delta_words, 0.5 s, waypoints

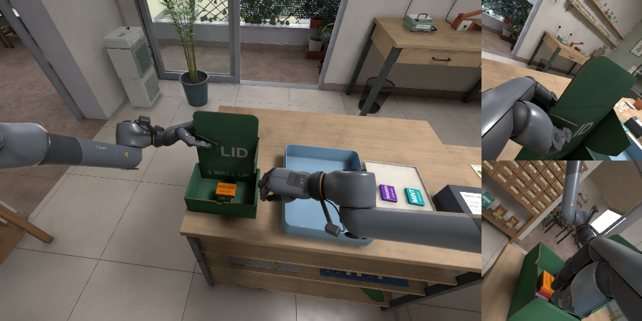R 71 509 321, -32 91 27, -88 -39 28, 0, tips 16 37 123, 24 52 125, 6 52 125, -13 52 121. L -98 477 488, 86 35 -38, -39 -4 -92, 5, tips 17 -40 122, 25 -63 124, 6 -61 122, -14 -60 121. Base. Head 0 49. Camera 1437, 0 75 66, 100 0 0

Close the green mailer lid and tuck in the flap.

R right 34 up 22 away 37 tipnear 3 ccw 15 tipleft 4t505528488i499484492m500491495r500500500 L down 3 tipaway 0 close 5t500479491i498521492m500505498r500500500 B500500500
